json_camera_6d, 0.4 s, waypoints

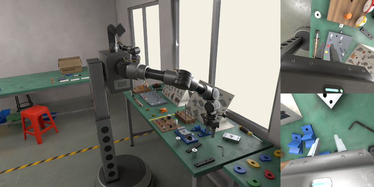R 475 273 1314, 7 93 37, 27 34 -90, 46. L -32 -171 2088, 7 93 36, 94 -18 30, 18. Base. Camera 810, -7 -93 -36
{"right": {"position": [0.475, 0.273, 1.314], "rotation": [0.961, -0.161, 0.224, 0.267, 0.337, -0.903], "gripper": 0.046}, "left": {"position": [-0.032, -0.171, 2.088], "rotation": [-0.347, -0.317, 0.883, 0.936, -0.183, 0.302], "gripper": 0.018}, "base": [0.000, 0.000, 0.000]}

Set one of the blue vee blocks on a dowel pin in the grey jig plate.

{"right": {"position": [0.466, 0.245, 1.320], "rotation": [0.961, -0.160, 0.225, 0.267, 0.333, -0.904], "gripper": 0.046}, "left": {"position": [-0.032, -0.171, 2.088], "rotation": [-0.347, -0.314, 0.884, 0.935, -0.188, 0.300], "gripper": 0.018}, "base": [0.000, 0.000, 0.000]}
